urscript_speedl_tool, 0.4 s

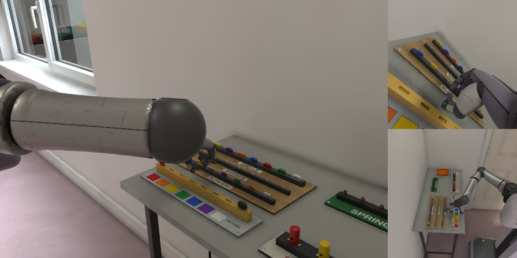R -3 445 830, 7 100 6, 82 -10 56, 4, tips 15 27 90, 15 51 92, 6 37 62, -8 34 55. Base. Camera 1265, -2 38 93, 100 5 0

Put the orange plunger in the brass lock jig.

speedl(in_tool([-0.194, 0.094, 0.010, 0.00, 0.00, 0.00]), a=5)
rq_move(245)
set_thumb([0.000, 0.000, 0.000])
set_index([0.000, 0.000, 0.000])
set_middle([0.000, 0.000, 0.000])
set_ring([0.000, 0.000, 0.000])
set_base([0.000, 0.000, 0.000])
